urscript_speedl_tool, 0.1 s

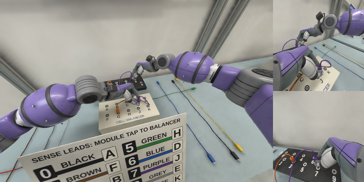R -23 354 468, -62 76 -17, -26 0 96, 1, tips 15 36 124, 16 58 125, 7 45 63, -10 43 56. L 8 348 273, 62 77 -17, -26 0 -97, 2, tips 15 -33 124, 16 -56 125, 7 -45 62, -10 -43 55. Base. Head 0 46. Camera 510, 0 72 70, 100 0 0

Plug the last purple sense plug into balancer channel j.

speedl(in_tool([-0.053, -0.002, 0.051, 0.00, 0.00, 0.00]), a=5) # right
rq_move(255) # right
set_thumb([0.000, 0.000, 0.000]) # right
set_index([0.000, 0.000, 0.000]) # right
set_middle([0.000, 0.000, 0.000]) # right
set_ring([0.000, 0.000, 0.000]) # right
speedl(in_tool([-0.047, 0.000, 0.056, 0.00, 0.00, 0.00]), a=5) # left
rq_move(255) # left
set_thumb([0.000, 0.000, 0.000]) # left
set_index([0.000, 0.000, 0.000]) # left
set_middle([0.000, 0.000, 0.000]) # left
set_ring([0.000, 0.000, 0.000]) # left
set_base([0.000, 0.000, 0.00])
set_head([0.00, 0.00])
